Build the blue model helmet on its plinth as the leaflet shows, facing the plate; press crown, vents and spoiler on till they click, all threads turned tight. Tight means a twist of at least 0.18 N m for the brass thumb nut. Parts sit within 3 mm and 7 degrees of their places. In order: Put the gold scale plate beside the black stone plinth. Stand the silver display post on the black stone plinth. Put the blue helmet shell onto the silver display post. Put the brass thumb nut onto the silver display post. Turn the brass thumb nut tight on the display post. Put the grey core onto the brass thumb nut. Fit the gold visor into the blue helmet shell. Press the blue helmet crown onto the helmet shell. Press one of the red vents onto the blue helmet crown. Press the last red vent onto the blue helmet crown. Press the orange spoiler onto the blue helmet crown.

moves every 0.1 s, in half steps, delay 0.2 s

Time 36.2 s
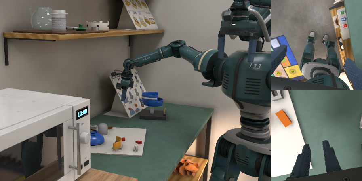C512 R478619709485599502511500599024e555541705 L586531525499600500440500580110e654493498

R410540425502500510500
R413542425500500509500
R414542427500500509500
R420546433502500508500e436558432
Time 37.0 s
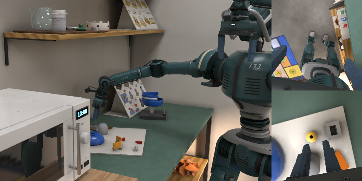C512 R442639677473596503511500599024e528567682 L586531525499600500440500580110e654493498

R499506502
hold
hold
R500510500500500500522
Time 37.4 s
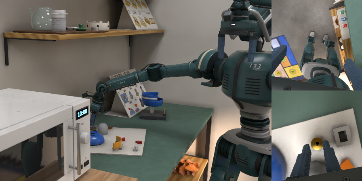C512 R440643677473596503510500599024e527568680 L586531525499600500440500580110e654493498

R500522500
R500530500
R498532499
R498530499
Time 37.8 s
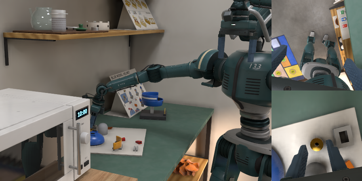C512 R440647677473596503510500599045e526570679 L586531525499600500440500580110e654493498

R501526498
R502514501
hold
hold
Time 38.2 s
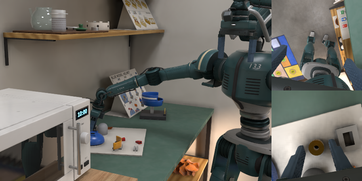C512 R440653677473596503510500599046e526573676 L586531525499600500440500580110e654493498

hold
R492502507500500500460
R486502513500500500460
R491502509500500500460
hold
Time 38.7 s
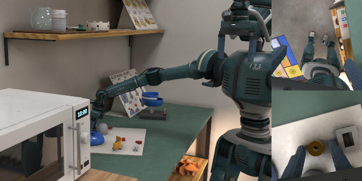C512 R439653678472596503511500599036e524574673 L586531525499600500440500580110e654493498

hold
R500498500
R500482500
R503460504500502500500
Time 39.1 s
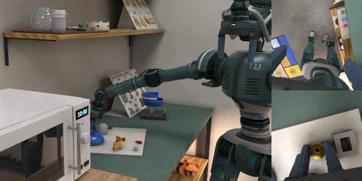C512 R438653679472596503510500599027e524574673 L586531525499600500440500580110e654493498

R516438517500504500500
R533426531500508500500
R558432553498512499500
R577448568498516499500
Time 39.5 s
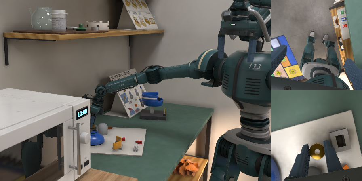C512 R441643681472596504513499599027e529566684 L586531525499600500440500580110e654493498

R585456574498518499500
R584458576499518497500
R586458577499518497500
R587458575499518497500
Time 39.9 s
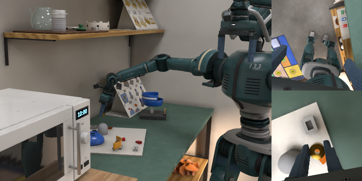C512 R458631696473596507525500597027e544551700 L586531526499600500440500580110e654493498

R586456577501518498500
R586456577500518500500e575444524
R586458577498520499500e577454521
R586458577498520499500e574460514
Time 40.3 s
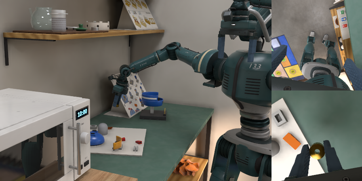C512 R476622713475596511538499592027e561536707 L586531525499600500440500580110e654493498

R586458577501518498500e572462509
R583458574501518498500e570470505
R584456576500518500500
R585458574500518500500
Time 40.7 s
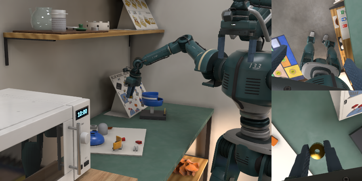C512 R496612730477596514552500586027e577528709 L586531525499600500440500580110e654493498

R587458575500518500500
R584464576502518501500
R578498571502518501500e546508502
R569536562500516500500e534526509
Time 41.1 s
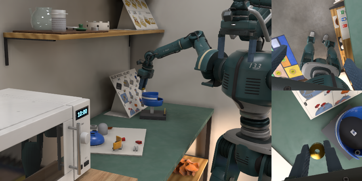C512 R515603748479596517563500578027e591524708 L586531525499600500440500580110e654493498

R542568540500510500500e510534512
R517582518e491536513
R503570504
R500546500
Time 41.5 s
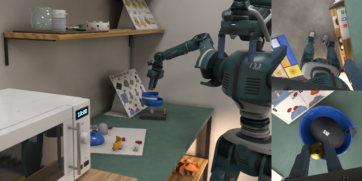C512 R527613759480596519570500571027e595531711 L586531526499600500440500580110e654493498

R500522500
hold
hold
hold
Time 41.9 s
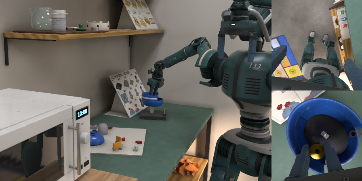C512 R527622759480596519570500571027e593533712 L586531525499600500440500580110e654493498

R501500519
R503502538499500502500
R502522535
R500538521
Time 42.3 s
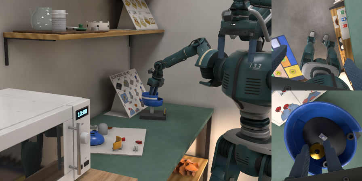C512 R527622763480596519570501571027e593536712 L586531525499600500440500580110e654493498

R500534509
R499522502500500500500
R500516500
R500516500
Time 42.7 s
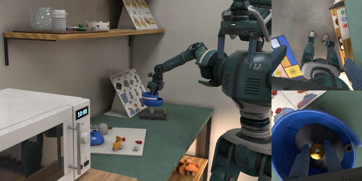C512 R527629766480596519570501571027e590541714 L586531525499600500440500580110e654493498

R500518500
R500518500
R500512500
hold
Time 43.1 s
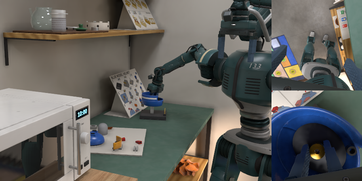C512 R527633766480596519570501571027e589544714 L586531525499600500440500580110e654493498

hold
hold
R500502500500500500513
hold
R502500501
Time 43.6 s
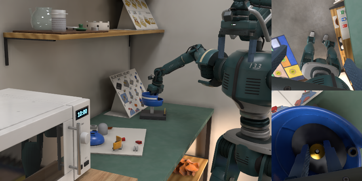C512 R527633766480596519570501571027e589544714 L586531525499600500440500580110e654493498

R501498498500498500500
R501500498502486496500
R500502500502472492500
R500502500504456488500e502516501
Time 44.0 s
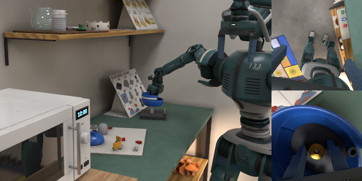C512 R527633766480596519569500573040e589544714 L586531525499600500440500580110e654493498

R501502498506444485500
R503500499507434483500
R501500498507426483500
R501502498506424485500
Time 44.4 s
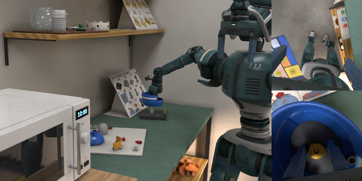C512 R528633766483597516537492592040e589547714 L586531525499600500440500580110e654493498

R501502498504424484500
R501500498504422484500e493520501
R501500498503422486500
R503500499502422488500
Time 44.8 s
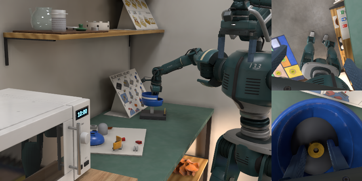C512 R528633766488599511479486597040e587551714 L586531525499600500440500580110e654493498

R501500498502424488500
R501500498499424488500
R501500498498422490500
R501500498498422490500
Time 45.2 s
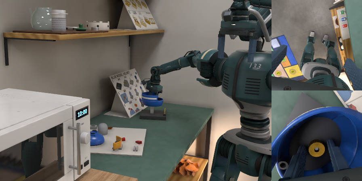C512 R528633765492599507427490567040e584553714 L586531525499600500440500580110e654493498

R501500498498422490500
R501502498497428494500
R501502498496440495500
R501500498497454496500
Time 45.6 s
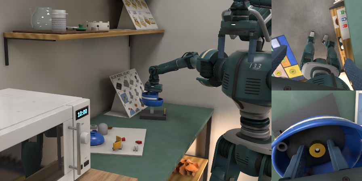C512 R528633765497600503401497515040e581555714 L586531525499600500440500580110e654493498

R502500501499466497500
R502500501499480497500
hold
hold
